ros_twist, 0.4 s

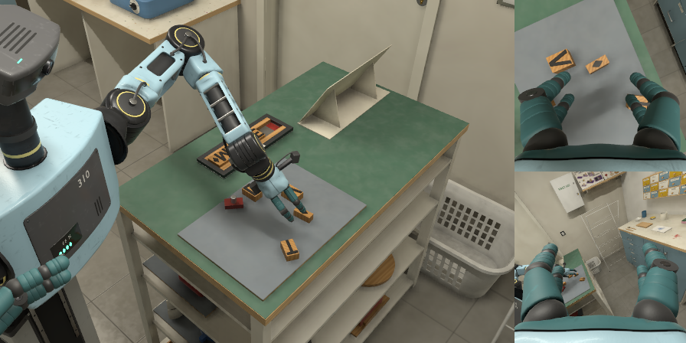R 368 -274 550, 66 74 -10, 68 -65 -34, 112, tips 19 -66 131, 19 66 131, -19 66 131, -19 -66 131. L 371 429 97, 34 34 -88, 70 -71 0, 80, tips 18 48 131, 19 -48 131, -19 -49 131, -19 48 131. Base. Camera 659 -486 1032, -28 70 -66, 93 37 0

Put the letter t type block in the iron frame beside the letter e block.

right_twist: {linear: {x: 0.001, y: -0.001, z: 0.000}, angular: {x: 0.00, y: 0.00, z: 0.00}}
right_gripper: {position: 0.112}
right_thumb: {thumb_x: 0.000, thumb_y: 0.000, thumb_z: 0.000}
right_index: {index_x: 0.000, index_y: 0.000, index_z: 0.000}
right_middle: {middle_x: 0.000, middle_y: 0.000, middle_z: 0.000}
right_ring: {ring_x: 0.000, ring_y: 0.000, ring_z: 0.000}
left_twist: {linear: {x: 0.072, y: -0.116, z: -0.043}, angular: {x: -0.02, y: 0.02, z: -0.14}}
left_gripper: {position: 0.080}
left_thumb: {thumb_x: 0.000, thumb_y: 0.000, thumb_z: 0.000}
left_index: {index_x: 0.000, index_y: 0.000, index_z: 0.000}
left_middle: {middle_x: 0.000, middle_y: 0.000, middle_z: 0.000}
left_ring: {ring_x: 0.000, ring_y: 0.000, ring_z: 0.000}
cmd_vel: {linear: {x: 0.000, y: 0.000}, angular: {z: 0.000}}
